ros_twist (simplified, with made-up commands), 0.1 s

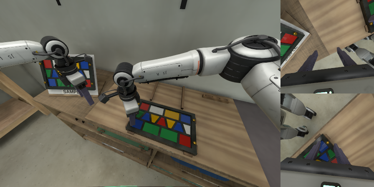R 394 48 73, 0 0 -100, 94 34 0, 56. L 481 286 123, 0 0 -100, -65 -76 0, 82. Base. Head 0 46. Camera 151 0 500, 70 0 -72, 0 -100 0

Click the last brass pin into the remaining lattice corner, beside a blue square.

right_twist: {linear: {x: -0.039, y: -0.165, z: 0.118}, angular: {x: 0.00, y: 0.00, z: 0.00}}
right_gripper: {position: 0.071}
left_twist: {linear: {x: 0.000, y: 0.000, z: 0.000}, angular: {x: 0.00, y: 0.00, z: 0.00}}
left_gripper: {position: 0.082}
cmd_vel: {linear: {x: 0.000, y: 0.000}, angular: {z: 0.00}}
head: {pan: 0.00, tilt: 0.00}
